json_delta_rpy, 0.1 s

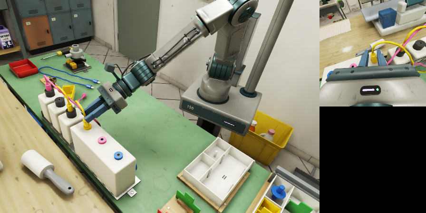R 660 -242 1036, 80 -39 -46, -47 -88 -7, 24. Camera 1012 182 1502, -70 -35 -62, -51 86 9

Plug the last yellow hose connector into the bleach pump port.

{"arm": {"grip": 0.12}}
